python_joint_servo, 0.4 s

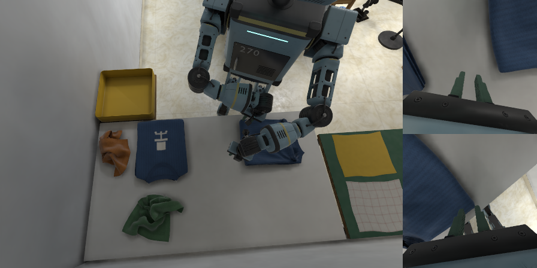R joints 84 0 -96 95 76 -95 100, 321 49 142, -2 -17 -99, -6 -98 17, 24. L joints 80 13 -78 66 -104 82 -133, 534 39 142, -2 -17 -98, 7 98 -17, 24. Torso joints 509. Base. Camera 830 -40 1114, -33 -11 -94, -33 94 1
right.servo_j([1.468, 0.001, -1.679, 1.665, 1.328, -1.657, 1.753])
right.gripper.move(0.024)
left.servo_j([1.388, 0.227, -1.358, 1.157, -1.809, 1.425, -2.327])
left.gripper.move(0.024)
torso.move(0.509)
base.move(0.000, 0.000, 0.000)

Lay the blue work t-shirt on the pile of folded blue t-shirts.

right.servo_j([1.458, 0.013, -1.690, 1.683, 1.308, -1.634, 1.719])
right.gripper.move(0.042)
left.servo_j([1.378, 0.244, -1.368, 1.180, -1.826, 1.422, -2.275])
left.gripper.move(0.042)
